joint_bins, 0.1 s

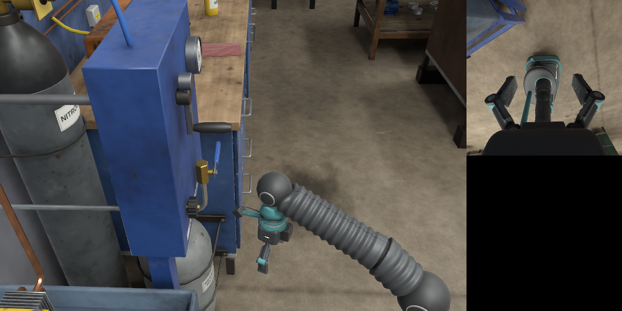R joints 3 5 68 0 107 -3, 489 -25 837, 0 0 -100, 0 -100 0, 96. Torso joints 45. Camera 242 635 1711, 37 -70 -61, -89 -45 -3

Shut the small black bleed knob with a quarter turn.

128 128 128 128 128 128 255 128
